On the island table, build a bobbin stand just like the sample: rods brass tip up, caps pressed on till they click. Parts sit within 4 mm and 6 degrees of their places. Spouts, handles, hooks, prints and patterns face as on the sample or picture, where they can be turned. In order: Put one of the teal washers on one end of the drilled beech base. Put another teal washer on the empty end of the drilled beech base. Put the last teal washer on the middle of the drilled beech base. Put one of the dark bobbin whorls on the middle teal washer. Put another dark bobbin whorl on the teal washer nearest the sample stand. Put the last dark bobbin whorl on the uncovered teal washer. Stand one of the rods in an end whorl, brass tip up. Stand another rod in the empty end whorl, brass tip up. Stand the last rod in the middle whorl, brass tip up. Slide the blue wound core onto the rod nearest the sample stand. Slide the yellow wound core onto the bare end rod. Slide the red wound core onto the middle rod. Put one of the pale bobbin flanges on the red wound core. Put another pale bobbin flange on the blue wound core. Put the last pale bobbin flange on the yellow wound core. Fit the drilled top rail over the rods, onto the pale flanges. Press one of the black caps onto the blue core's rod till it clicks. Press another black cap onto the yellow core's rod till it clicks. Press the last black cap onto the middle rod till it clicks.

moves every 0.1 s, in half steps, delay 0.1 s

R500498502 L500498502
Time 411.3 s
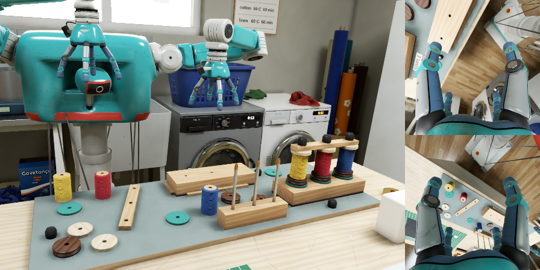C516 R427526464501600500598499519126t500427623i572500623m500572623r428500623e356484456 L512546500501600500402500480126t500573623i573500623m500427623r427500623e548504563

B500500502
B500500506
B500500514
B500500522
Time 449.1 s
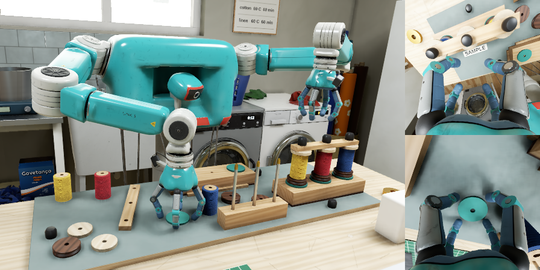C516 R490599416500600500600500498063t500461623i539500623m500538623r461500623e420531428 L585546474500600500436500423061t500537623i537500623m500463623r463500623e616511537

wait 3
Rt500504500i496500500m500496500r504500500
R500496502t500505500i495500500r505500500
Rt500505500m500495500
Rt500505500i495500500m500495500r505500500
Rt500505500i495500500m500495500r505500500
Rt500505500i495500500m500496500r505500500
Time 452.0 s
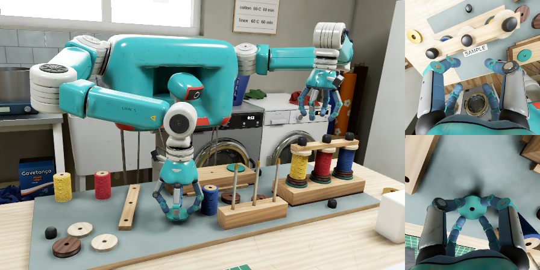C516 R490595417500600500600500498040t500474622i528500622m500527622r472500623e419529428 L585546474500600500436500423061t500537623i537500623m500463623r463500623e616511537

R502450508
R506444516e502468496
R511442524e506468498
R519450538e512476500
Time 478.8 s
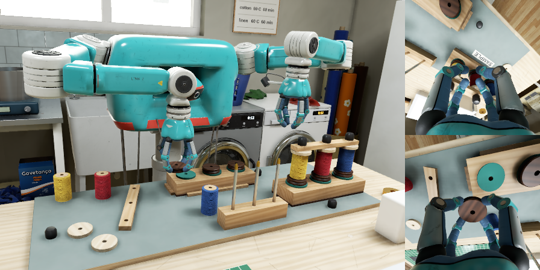C516 R487579444499600500586500449044t500471623i530500623m500528623r472500623e417521426 L566553471499600500474500597022t500518623i518500623m500482623r482500623e611507526

R529494537
R515498520
R506500510
hold
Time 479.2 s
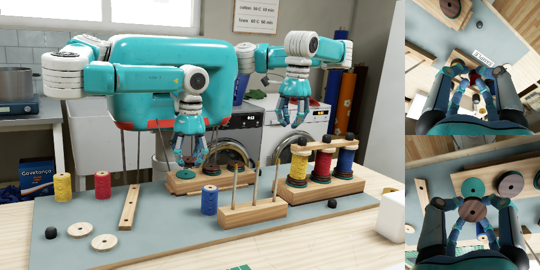C516 R494578453500600500586500449044t500471623i530500623m500528623r472500623e426522428 L566553471499600500474500597022t500518623i518500623m500482623r482500623e611507526

hold
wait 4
R498504508
R498512514
R495520520
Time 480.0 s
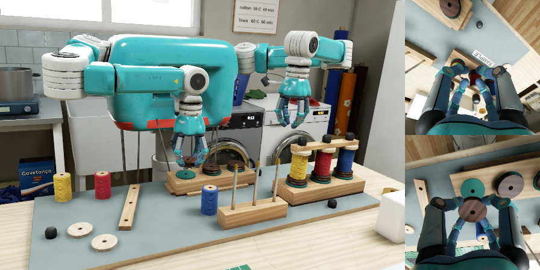C516 R494579454500600500586500449044t500471623i530500623m500528623r472500623e427522428 L566553471499600500474500597022t500518623i518500623m500482623r482500623e611507526

R493528524
R496530518
R498526510
R498518506
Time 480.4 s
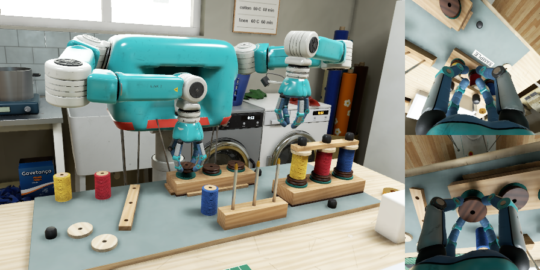C516 R493585458500600500586500449044t500471623i530500623m500528623r472500623e427526428 L566553471499600500474500597022t500518623i518500623m500482623r482500623e611507526

R500510502
R500502502
hold
hold
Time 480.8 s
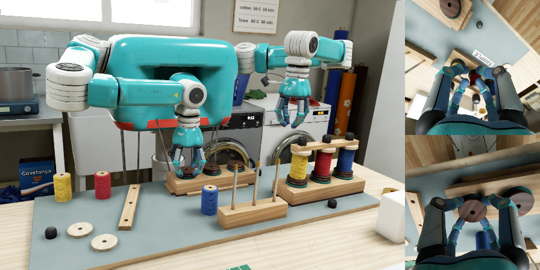C516 R493588458500600500586500449044t500471623i530500623m500528622r472500623e427528429 L566553471499600500474500597022t500518623i518500623m500482623r482500623e611507526

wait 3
R498496502
hold
Rt500513495i480501492m501481493r520501492
Rt500505499i493500498m500493498r507500498
Rt500499500i501500500m500501500r499500500
R500494500t500498500i502500500m500502500r498500500
R500492500t500497500i503500500m500503500r497500500
R500486500t500496500i504500500m500504500r496500500
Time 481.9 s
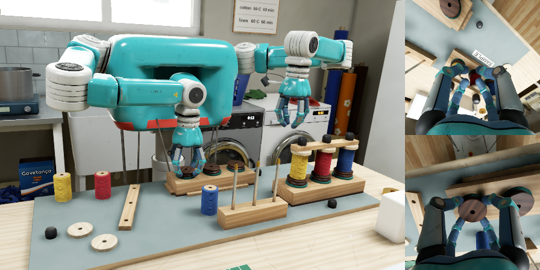C516 R493587458500600500586500449048t500469623i532500623m500530623r470500623e427528429 L566553471499600500474500597022t500518623i518500623m500482623r482500623e611507526

R500476498t500496500m500505500r494500500
R508460488
R519448472t500499500r497500500
R531444451 L500498502
